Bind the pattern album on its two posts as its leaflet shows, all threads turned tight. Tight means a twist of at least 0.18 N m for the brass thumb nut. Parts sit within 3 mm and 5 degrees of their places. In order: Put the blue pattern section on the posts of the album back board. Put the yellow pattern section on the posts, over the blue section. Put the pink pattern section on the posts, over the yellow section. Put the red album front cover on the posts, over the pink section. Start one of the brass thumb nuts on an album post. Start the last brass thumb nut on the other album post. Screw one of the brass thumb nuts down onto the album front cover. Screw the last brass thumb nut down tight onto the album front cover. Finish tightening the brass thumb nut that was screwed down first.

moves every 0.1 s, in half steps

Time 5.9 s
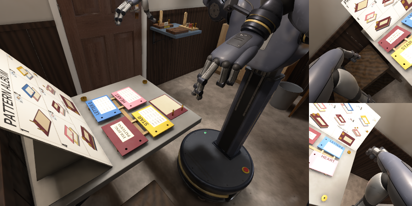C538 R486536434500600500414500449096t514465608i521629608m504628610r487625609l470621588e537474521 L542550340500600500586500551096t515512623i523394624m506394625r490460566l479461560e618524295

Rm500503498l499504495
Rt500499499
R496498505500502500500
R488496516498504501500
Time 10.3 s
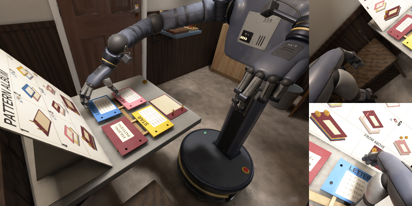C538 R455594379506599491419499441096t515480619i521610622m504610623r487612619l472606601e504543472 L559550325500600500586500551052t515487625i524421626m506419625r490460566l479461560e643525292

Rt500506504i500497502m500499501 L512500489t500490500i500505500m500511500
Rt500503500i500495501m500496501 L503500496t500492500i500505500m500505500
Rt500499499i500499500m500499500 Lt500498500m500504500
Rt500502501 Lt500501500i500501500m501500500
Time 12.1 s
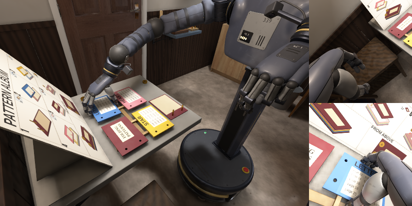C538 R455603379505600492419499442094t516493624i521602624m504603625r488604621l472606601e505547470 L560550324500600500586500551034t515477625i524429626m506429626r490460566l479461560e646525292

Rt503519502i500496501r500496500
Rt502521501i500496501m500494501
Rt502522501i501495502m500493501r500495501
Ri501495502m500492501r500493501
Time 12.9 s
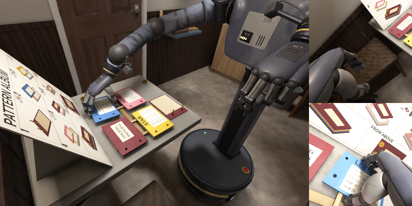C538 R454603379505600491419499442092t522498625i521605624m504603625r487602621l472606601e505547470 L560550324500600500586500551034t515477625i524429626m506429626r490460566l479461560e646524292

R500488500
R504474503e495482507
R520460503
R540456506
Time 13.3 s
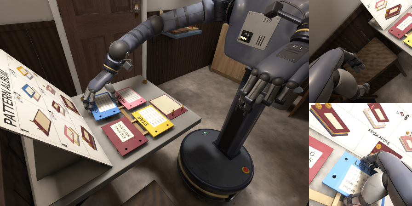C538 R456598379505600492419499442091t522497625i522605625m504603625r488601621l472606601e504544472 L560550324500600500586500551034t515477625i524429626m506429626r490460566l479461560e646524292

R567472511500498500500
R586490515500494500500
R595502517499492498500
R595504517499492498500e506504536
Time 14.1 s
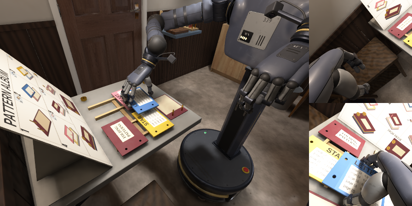C538 R494595386505599491424498435091t522497625i522605625m504603625r488601621l472606601e507546487 L560550324500600500586500551034t515477625i524429626m506429626r490460566l479461560e646524292

R590504515499494498500
R582502513500494500500
R565502510e502506499
R542500507e499500498
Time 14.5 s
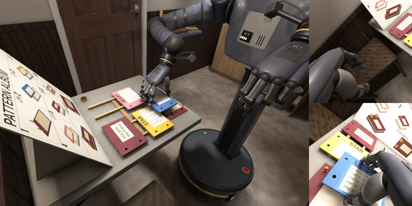C538 R512596389506599491426498432091t522497625i522605625m504603625r488601621l472606601e508549489 L560550324500600500586500551034t515477625i524429626m506429626r490460566l479461560e646524292

R520500503
R507500501
hold
hold
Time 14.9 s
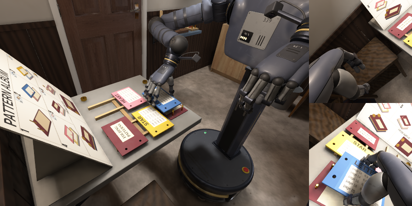C538 R515596389506599491426499432091t522497625i522605625m504603625r488601621l472606601e508549488 L560550324500600500586500551034t515477625i524429626m506429626r490460566l479461560e646524292

R515500503496500497500
R531502503494500497500
R537504505494500497500
R532504505494500497500
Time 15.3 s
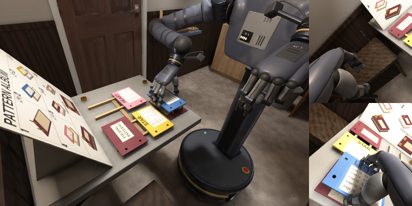C538 R521597390508599487426498432091t522497625i522605625m504602625r488601621l472606601e509551490 L560550324500600500586500551034t515477625i524429626m506429626r490460566l479461560e646524292

R521506505
R507510501
R502514499
R500514500
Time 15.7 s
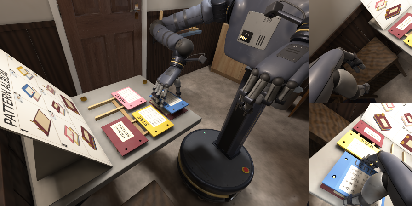C538 R523599390509599486426497433091t522497625i522605625m504603625r488601621l472606601e510553490 L560550324500600500586500551034t515477625i524429626m506429626r490460566l479461560e646524292

hold
R500502500
hold
hold
R500500500500502500500
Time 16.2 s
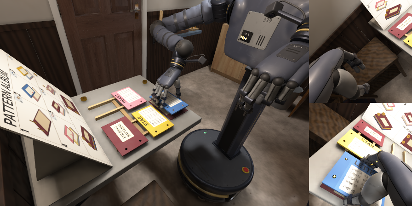C538 R523600390509599486426497433091t522497625i522605625m504603625r488601621l472606601e510554490 L560550324500600500586500551034t515477625i524429626m506429626r490460566l479461560e646524292

hold
R501504502
R501508502
R500512500
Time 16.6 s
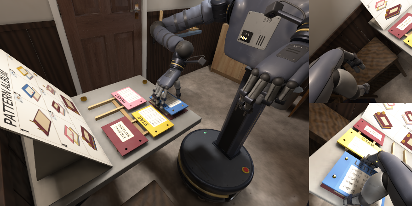C538 R523601390509599486426497433091t522497625i522605625m504602625r488601621l472606601e510554490 L560550324500600500586500551034t515477625i524429626m506429626r490460566l479461560e646524292

R500516500
R500518500
R500516500
hold
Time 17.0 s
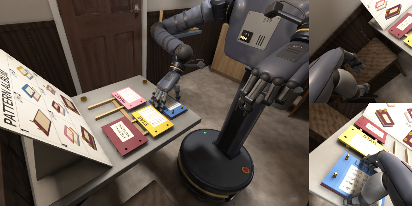C538 R523605390509599486426497433092t522497625i522605625m504602625r488601621l472606601e511556491 L560550324500600500586500551034t515477625i524429626m506429626r490460566l479461560e646524292

hold
hold
Rt498516502i500494502m500494501r500499500
Rt499505501i500498501m500498501r500499500
Rt500499500i500501500m500501500r500501500l500501499
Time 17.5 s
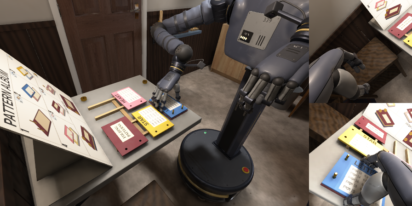C538 R523605390509599486426497433093t522496625i522605625m504603625r488602621l472606601e511556491 L560550324500600500586500551034t515477625i524429626m506429626r490460566l479461560e646524292

Rt500498500i500502499m500502500r500502500l500502498
R500488500t500497500i500503499m500503500r500503500l500504497
R500472500i500504498m500504499r500504500l500505497e490482499
R500452500t497492498m500505498r500506499l500505497e485472494
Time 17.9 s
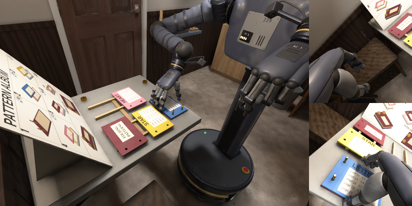C538 R523601390509599486426497433096t522492624i522608623m504607625r488606621l472611597e510554490 L560550324500600500586500551034t515477625i524429626m506429626r490460566l479461560e646524292

R496440493502502499500t495493498i499500500m500502499l500501500
R480450468503504501500t495495498m500501500r500502500l500497502
R463472440504506503500t496498499i500502499l500495504
R455492424504506503500l500495503
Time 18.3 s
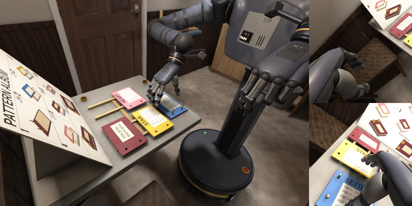C538 R517592381508599488424498436096t517486622i521608623m504609624r488609621l472609599e507550482 L560550324500600500586500551034t515477625i524429626m506429626r490460566l479461560e646525292

R453504421504506503500l500497502
R455508424504506503500t499500500e496494425
R461506432504506503500
R470504448
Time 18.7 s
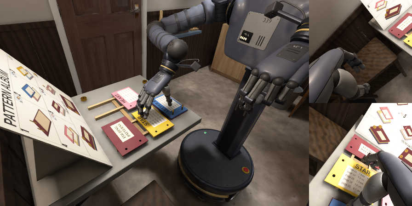C538 R508593366506599491421499439096t516486622i521608623m504609624r488609621l472606601e506549466 L560550324500600500586500551034t515477625i524429626m506429626r490460566l479461560e646525292

R479504466
R489500483
hold
R500500500
hold
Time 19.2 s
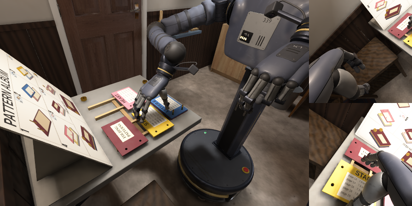C538 R506594362506599491421499439096t515486622i521608623m504609624r488609621l472606601e507550462 L560550324500600500586500551034t515477625i524429626m506429626r490460566l479461560e646525292

R500504500
R499514503
R498528505503500501500
R498536505
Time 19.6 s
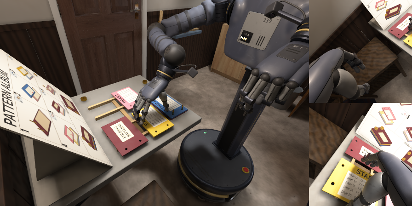C538 R506597363505599491421499439096t515486622i521608623m504609624r488609621l472606601e507551462 L560550324500600500586500551034t515477625i524429626m506429626r490460566l479461560e646525292

R501536502
R501530502
R501520502
R500510500
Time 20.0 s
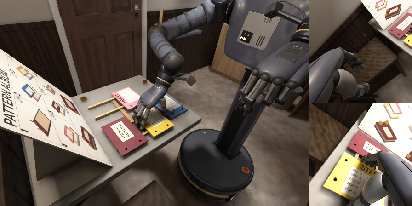C538 R506603363505600492421499439096t515486622i521608623m504609624r488609621l472606601e508554463 L560550324500600500586500551034t515477625i524429626m506429626r490460566l479461560e646525292

R500502500
hold
hold
Rt501507501i500493502m500501500r500495501
Rt502514503
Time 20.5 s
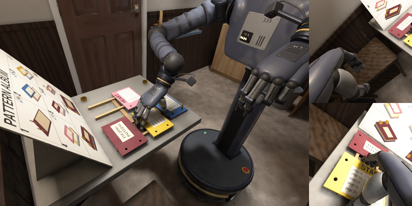C538 R506603363505600492421499439096t515486622i521608623m504609624r488609621l472606601e508554463 L560550324500600500586500551034t515477625i524429626m506429626r490460566l479461560e646525292

Rt502517503i500494502m500491501r500495501
Rt502517502i500494501r500496500
Rt503520502i499491502
Rt503520501i499491502r500496500
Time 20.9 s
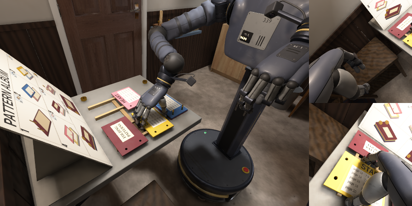C538 R506603363505600492421499439092t518498625i521604624m504605625r487604621l472606601e508554463 L560550324500600500586500551034t515477625i524429626m506429626r490460566l479461560e646525292

Rt502521501r500494501
Ri500493502r500492501
Rt499520501i500492502r500491502
hold
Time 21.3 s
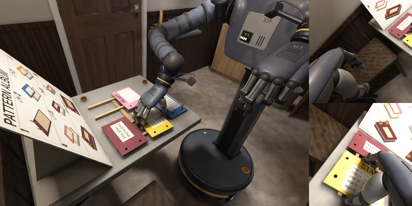C538 R506603363505600492421499439092t521499625i520606624m504605625r487603621l472606601e508554463 L560550324500600500586500551034t515477625i524429626m506429626r490460566l479461560e646525292

hold
hold
R500492500
R501480502
R506464511e490478507
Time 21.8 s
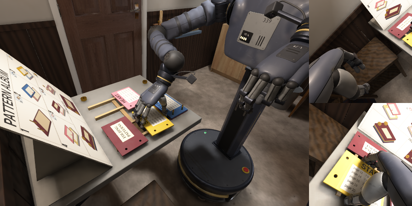C538 R506602363505600492421499439092t521499625i520605624m504605625r487603621l472606601e508554463 L560550324500600500586500551034t515477625i524429626m506429626r490460566l479461560e646525292

R515458524500498500500
R529472546500496500500
R541492564499494498500
R545502571499492498500
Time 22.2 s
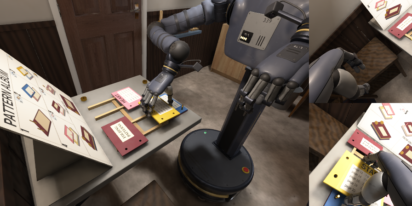C538 R513596374506599491423499436092t521499625i520605624m504605625r487603621l472606601e507551471 L560550324500600500586500551034t515477625i524429626m506429626r490460566l479461560e646525292

R540502562
R532504546502496499500
R522504532e500494525
R510502515
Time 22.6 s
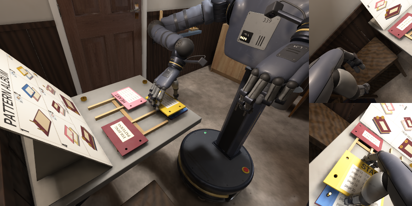C538 R519597384506599492425499434092t521499625i520605624m504605625r487603621l472606601e507552480 L560550324500600500586500551034t515477625i524429626m506429626r490460566l479461560e646525292

R502500504
hold
hold
R508500511
R518500524500498500500
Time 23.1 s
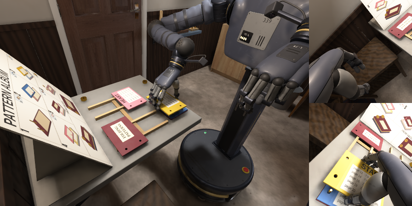C538 R520597385506599492425499434092t521499625i520605624m504605625r487603621l472606601e507551481 L560550324500600500586500551034t515477625i524429626m506429626r490460566l479461560e646525292

R519500531503498501500
R517502527
R510506515
R502510504
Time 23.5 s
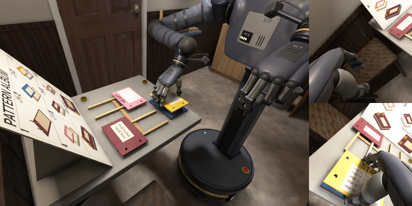C538 R523598390506600493425500434092t521499625i520605624m504605625r487603621l472606601e508552485 L560550324500600500586500551034t515477625i524429626m506429626r490460566l479461560e646525292

R500512500
R502514499
hold
R500502500
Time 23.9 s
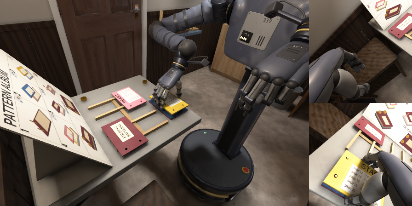C538 R523600390506600493425500433092t521499625i520605624m504605625r487603621l472606601e509553485 L560550324500600500586500551034t515477625i524429626m506429626r490460566l479461560e646525292

hold
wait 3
R500504500
R500508500
R500510500
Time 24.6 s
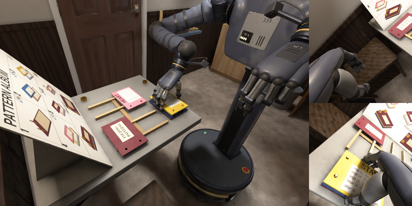C538 R523601390506600493425500434092t521499625i520605624m504605625r487603621l472606601e509554486 L560550324500600500586500551034t515477625i524429626m506429626r490460566l479461560e646525292

R500512500
R501514502
R501512502
hold
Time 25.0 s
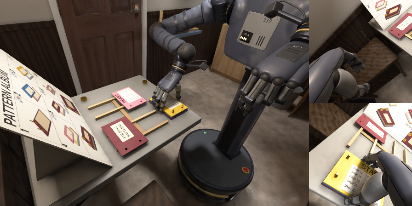C538 R523604390506600493425500433092t521499625i520605624m504605625r487603621l472606601e509555486 L560550324500600500586500551034t515477625i524429626m506429626r490460566l479461560e646525292

R500502500
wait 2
Rt499515501i500494502m500496501r501498500
Rt500505501i500498501m500499501r500499500
Rt500499500i500501500m500501500r500501500l500501499
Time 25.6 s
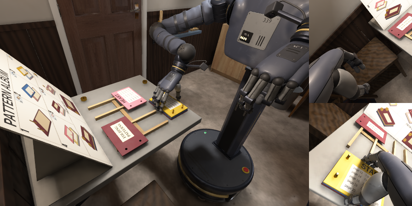C538 R523604390506600493425500433093t521498625i520606623m503605625r487604621l472606601e510555486 L560550324500600500586500551034t515477625i524429626m506429626r490460566l479461560e646525292

R500498500t500498500i500502499m500502500r500501500l500502498
R500486500t500497500i500503498m500503499r500502500l500504497
R500470500t500497500i500504497m500504499r500504500l500504497
R496450502t499495499i500502499r500504499l500501500e488472499
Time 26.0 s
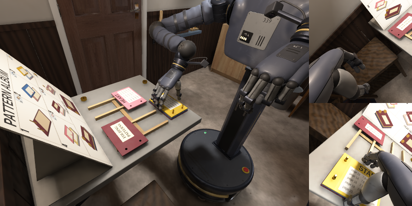C538 R523600390506600493425500433096t521493625i520610621m503609624r487607621l472610598e509554486 L560550324500600500586500551034t515477625i524429626m506429626r490460566l479461560e646525292

R488440502t497493498m500501500l500498502e486462503
R456454508t496494498i500498502l500496503
R426478515498502501500t496495498i501497502r501500500
R408496520m501499500
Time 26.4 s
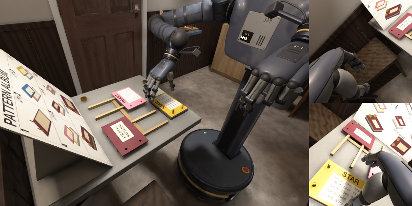C538 R512592392505600492425499434096t517487623i521608623m503609624r487609620l472607600e507547490 L560550324500600500586500551034t515477625i524429626m506429626r490460566l479461560e646524292

R406504519497502499500t498498499
R405506517
R407506516500504500500
R411506516e500484516
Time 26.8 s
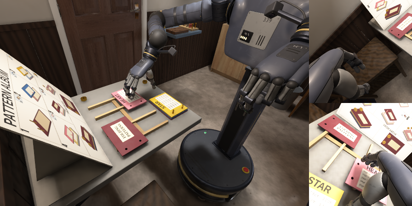C538 R491593396506599492424500436096t515486622i521607623m504608624r488609620l472607601e508544497 L560550324500600500586500551034t515477625i524429626m506429626r490460566l479461560e646524292

R418506517498502501500
R437504514
R457502509
R480502504
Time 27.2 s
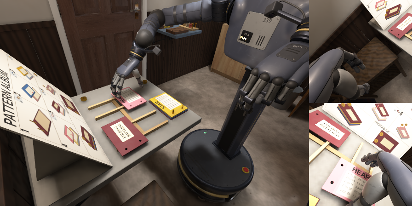C538 R479594398506599491423499436096t515485622i521607623m504608624r488609620l472607601e508542498 L560550324500600500586500551034t515477625i524429626m506429626r490460566l479461560e646525292

hold
R502500499
hold
R500502500
R501514497
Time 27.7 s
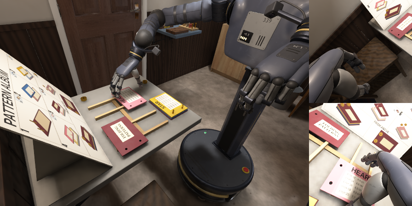C538 R479594398506599491423499436096t515485622i521607623m504608624r488609620l472607601e508542498 L560550324500600500586500551034t515477625i524429626m506429626r490460566l479461560e646525292

R503526496500502500500
R501534497
R501534497
R501528497501500502500
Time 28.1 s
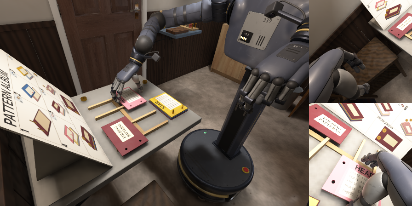C538 R479600398506599491423499437096t515485622i521607623m504608624r488609620l472607601e509545497 L560550324500600500586500551034t515477625i524429626m506429626r490460566l479461560e646525292

R500520500
hold
R501502502
hold
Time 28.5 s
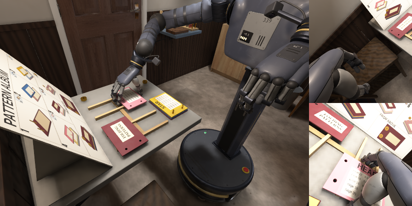C538 R479603397505600492423499437096t515485622i521607623m504608624r488609620l472607601e509546497 L560550324500600500586500551034t515477625i524429626m506429626r490460566l479461560e646525292

hold
R500500500t501510502i500493502m500493501r500494501
Rt502518504m500492501
Rt502518504m500493501r500494501
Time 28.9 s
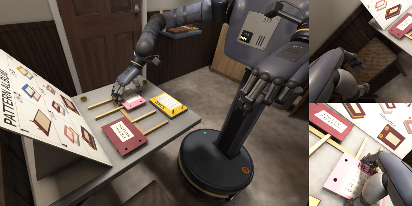C538 R479603397505600492423499437095t516493624i521603625m504604625r488604621l472607601e509546497 L560550324500600500586500551034t515477625i524429626m506429626r490460566l479461560e646525292

Rt503519503i500496501m499494501r500496500
Rt503521502i499493502m499492501r500496500
Ri499491502m499491500r500494501
Ri499491502m500491501r500492501
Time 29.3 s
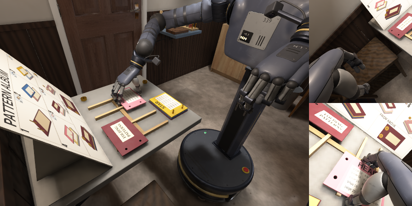C538 R479603397505600492423499437092t520497625i520604624m503603625r487602621l472607601e509546497 L560550324500600500586500551034t515477625i524429626m506429626r490460566l479461560e646525292

Ri500491502
Rm501491501r501492501
Ri501493502m502491500
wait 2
R500490500
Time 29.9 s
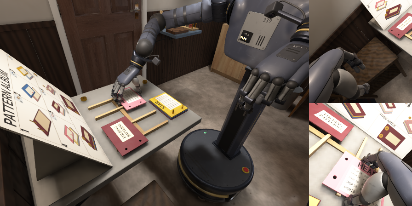C538 R479603398505600492423499437092t521496625i521603625m504602625r487601621l472607601e509546497 L560550324500600500586500551034t515477625i524429626m506429626r490460566l479461560e646525292

R504476500
R514460497500500500500
R533456494e495480503
R560472488500498500500
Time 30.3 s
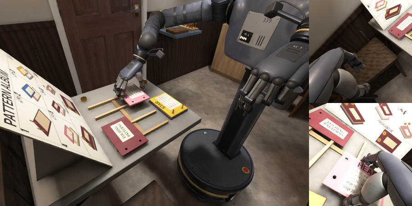C538 R484595397505600492423499436092t522496625i521603625m504602625r487601621l472607601e508543497 L560550324500600500586500551034t515477625i524429626m506429626r490460566l479461560e646525292

R583490485
R593502484500496500500
R592504482
R587504485501498497500
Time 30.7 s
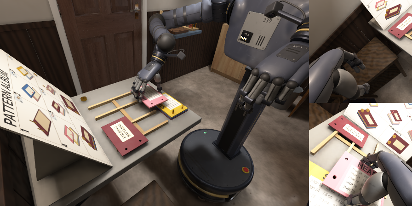C538 R504596393505599492424499435092t522496625i521603625m504602625r488601621l472607601e508546495 L560550324500600500586500551034t515477625i524429626m506429626r490460566l479461560e646525292

R580502484501496497500
R561502487e497510477
R541502492
R519500497
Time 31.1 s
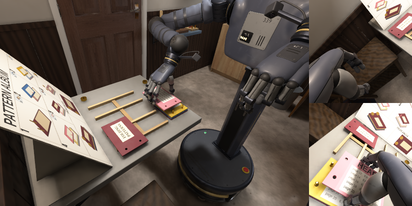C538 R516596391506599492425499434092t522496625i521603625m504602625r488601621l472607601e508549490 L560550324500600500586500551034t515477625i524429626m506429626r490460566l479461560e646525292

R507500501
hold
hold
R512502498
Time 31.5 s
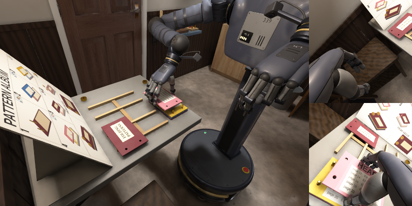C538 R516596391506599492425499434092t522496625i521603625m504602625r488601621l472607601e508549489 L560550324500600500586500551034t515477625i524429626m506429626r490460566l479461560e646525292

R527504495
R531504495497500499500
R529502495
R517506498
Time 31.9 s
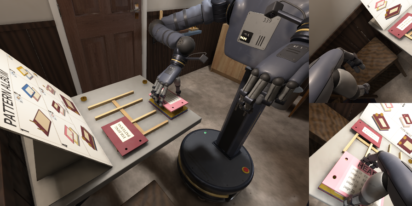C538 R522597390507599491425499434092t522496625i521603625m504602625r488601621l472607601e509552487 L560550324500600500586500551034t515477625i524429626m506429626r490460566l479461560e646525292

R504510500
R500512500
R500514500
hold
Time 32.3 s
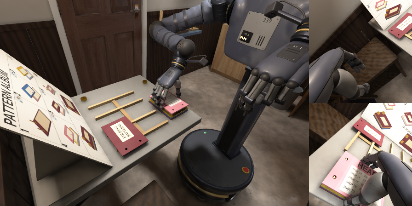C538 R523600390507599491425499434092t522496625i521603625m504602625r488601621l472607601e509553487 L560550324500600500586500551034t515477625i524429626m506429626r490460566l479461560e646525292

hold
R500500500
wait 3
R501500502502498499500
R501504502
